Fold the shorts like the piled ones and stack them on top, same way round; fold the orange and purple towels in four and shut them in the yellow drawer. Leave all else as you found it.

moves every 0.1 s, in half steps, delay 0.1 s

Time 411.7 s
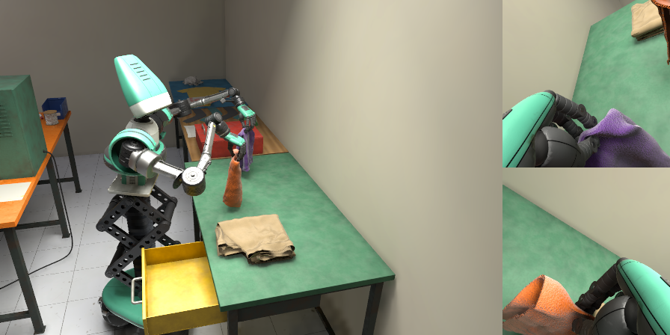C526 R487690677503600500600497505006t514530624i521550626m505551628r487548622l473549609e444684602 L497690769506600494432509573000t522454621i530441626m505448624r488450622l473448609e402672806

B489495499
B477489498
R490494495500500497500 B465484496
B455479495
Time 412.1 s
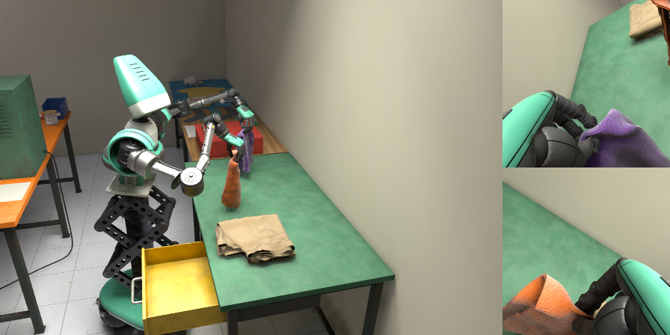C526 R482691674502600500600498505006t514530624i521550626m505551628r487548622l473549609e435684597 L492691766505600493432509573000t522454621i530441626m505448624r488450622l473448609e395672802

B447476495
B444474495
B445475494
B449477494
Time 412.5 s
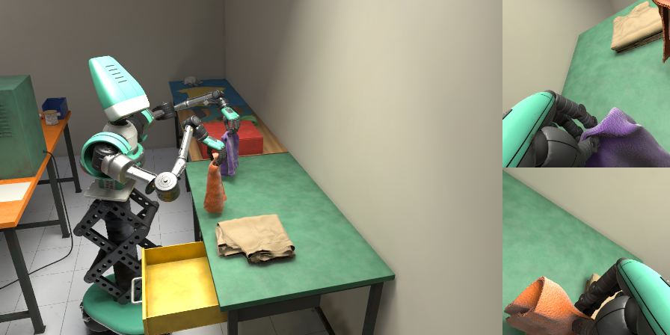C526 R457690661504600500600496503006t514530624i521550626m505552628r487548622l473549609e410684585 L469689752506600494433509574000t522454621i530441626m505448624r488450622l473448609e373672791

B456480495
B465483497
B476488498
B489494499
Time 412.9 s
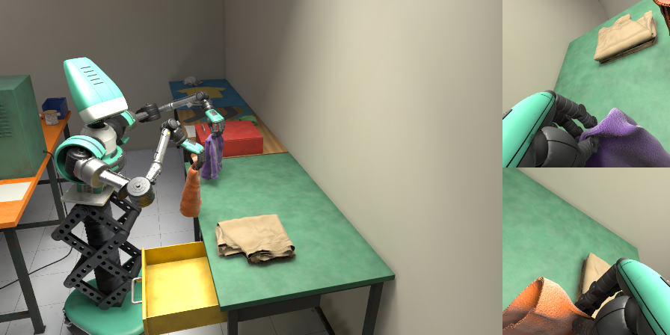C526 R439689651504600500600496502006t514530624i521550626m505552628r487548622l473549609e393684577 L452689742507600494434509575000t522454621i530441626m505448624r488450622l473448609e359672783

B497496499
B498490499
L504502502 B494479498
B491469498
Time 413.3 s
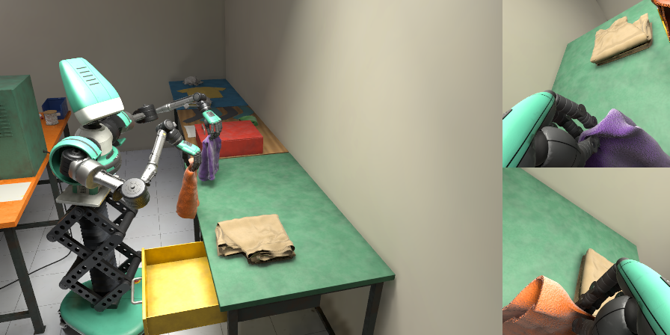C526 R438690649503600499600497502006t514530624i521550626m505552628r487548622l473549609e391684573 L452691740506600493435509575000t522454621i530441626m505448624r488450622l473448609e357672779

B488461497
B487455496
B486451496
B485449496
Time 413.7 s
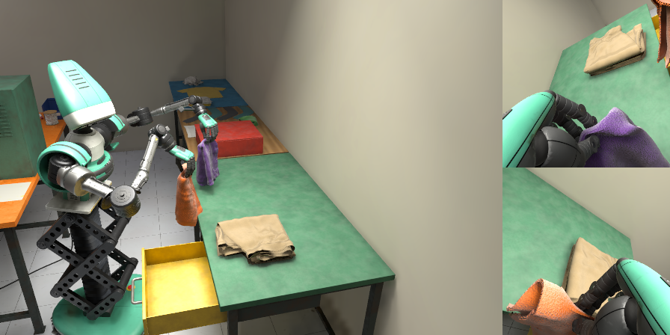C526 R431690629504600500600496501006t514530624i521550626m505552628r487548622l473549609e384684553 L445689720506600493435509576000t522454621i530441626m505448624r488450622l473448609e353672760

B485448496
B485449496
B486451496
B487456497
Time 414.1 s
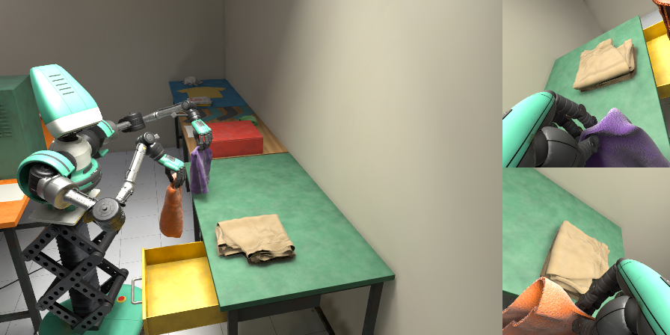C526 R424690605504600500600496500006t514530624i521550626m505552628r487548622l473549609e376684531 L439689697506600493436509577000t522454621i530441626m505448624r488450622l473448609e347672737

B490463497
B492471498
B494479498
B497489499
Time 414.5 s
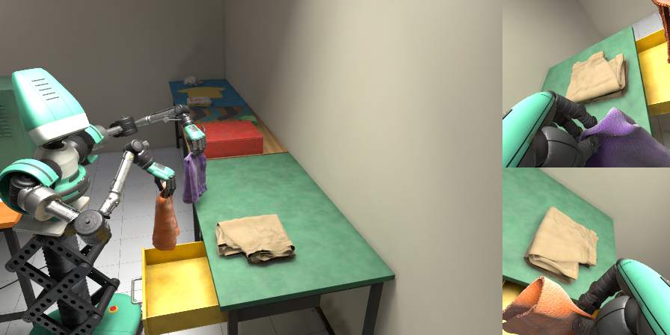C526 R419690589504600500600496499006t514530624i521550626m505552628r487548622l473549609e371684517 L435689680506600494437509577000t522454621i530441626m505448624r488450622l473448609e343672724

hold
hold
hold
hold
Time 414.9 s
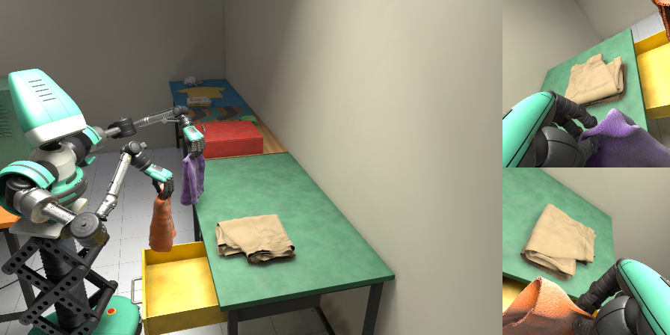C526 R418690588504600500600496499006t514530624i521550626m505552628r487548622l473549609e371684516 L435690680506600493437509577000t522454621i530441626m505448624r488450622l473448609e343672723

hold
hold
hold
hold
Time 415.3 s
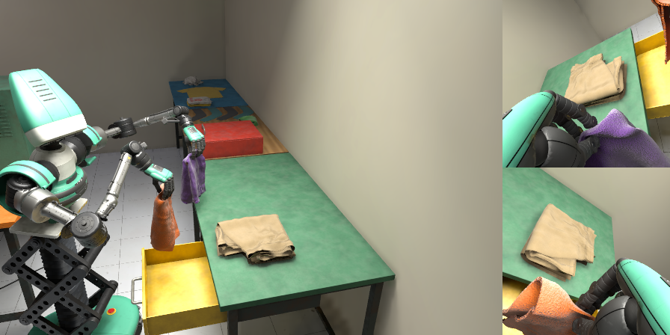C526 R418690588504600500600496499006t514530624i521550626m505552628r487548622l473549609e370684516 L435689679506600493437509577000t522454621i530441626m505448624r488450622l473448609e343672723

hold
hold
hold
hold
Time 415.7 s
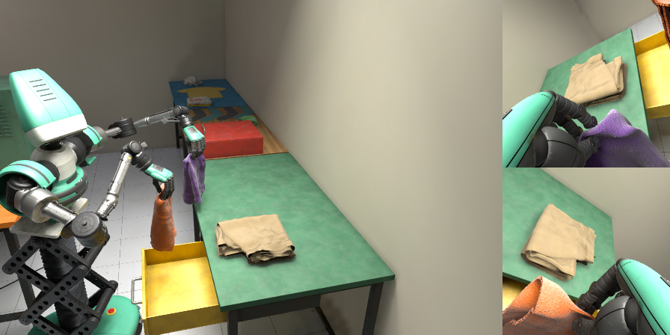C526 R418690588504600500600496499006t514530624i521550626m505552628r487548622l473549609e371684516 L435690679506600493437509577000t522454621i530441626m505448624r488450622l473448609e343672723

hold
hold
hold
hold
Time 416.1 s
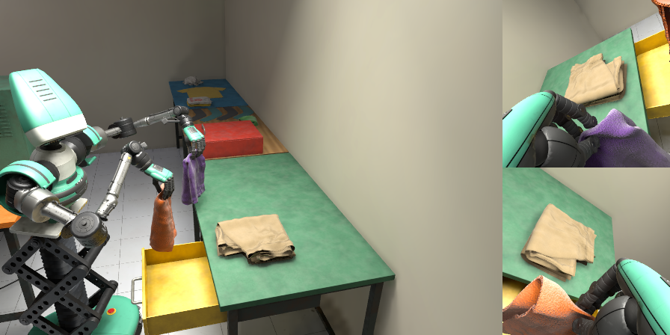C526 R418690588504600500600496499006t514530624i521550626m505552628r487548622l473549609e370684516 L435690679506600493437509577000t522454621i530441626m505448624r488450622l473448609e343672723

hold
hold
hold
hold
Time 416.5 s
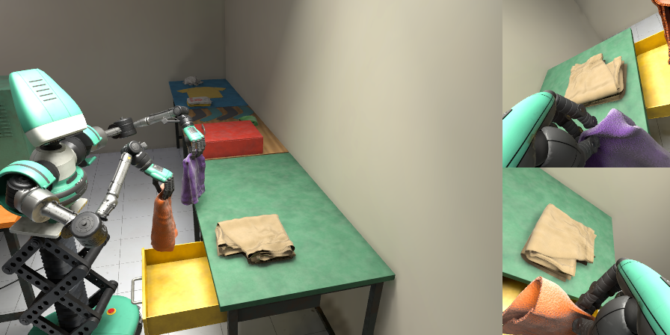C526 R418690588504600500600496499006t514530624i521550626m505552628r487548622l473549609e370684516 L435690679506600493437509577000t522454621i530441626m505448624r488450622l473448609e343672723

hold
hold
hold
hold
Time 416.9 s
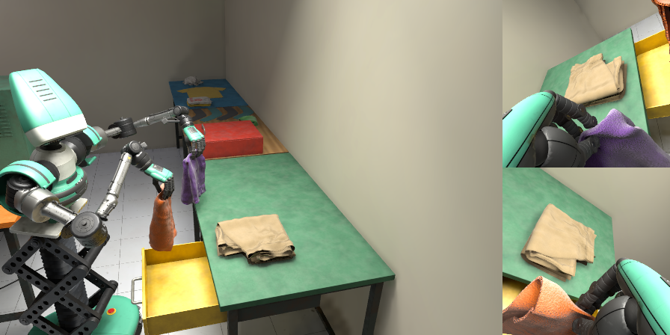C526 R418690588504600500600496499006t514530624i521550626m505552628r487548622l473549609e370684516 L435690679506600493437509577000t522454621i530441626m505448624r488450622l473448609e343672723

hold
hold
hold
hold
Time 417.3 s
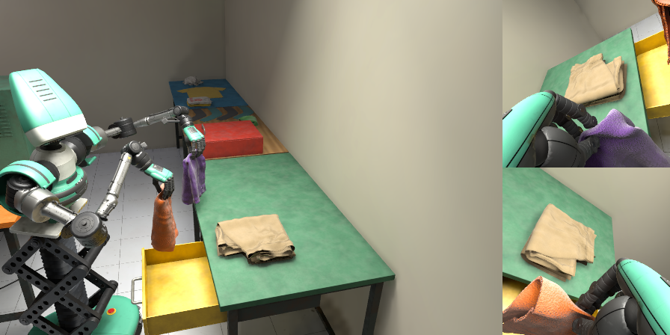C526 R418690588504600500600496499006t514530624i521550626m505552628r487548622l473549609e370684516 L435690679506600493437509577000t522454621i530441626m505448624r488450622l473448609e343672723

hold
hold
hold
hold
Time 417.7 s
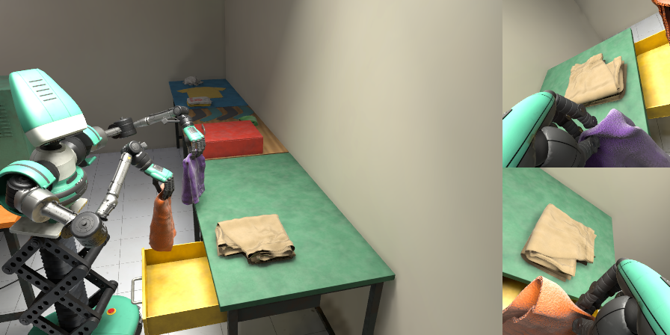C526 R418690588504600500600496499006t514530624i521550626m505552628r487548622l473549609e370684516 L435690679506600493437509577000t522454621i530441626m505448624r488450622l473448609e343672723

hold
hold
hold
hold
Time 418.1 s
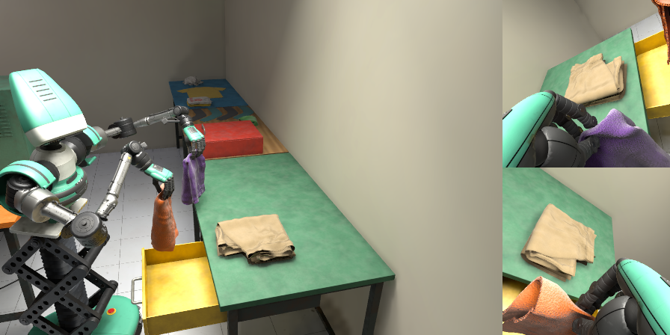C526 R418690588504600500600496499006t514530624i521550626m505552628r487548622l473549609e370684516 L435690679506600493437509577000t522454621i530441626m505448624r488450622l473448609e343672723

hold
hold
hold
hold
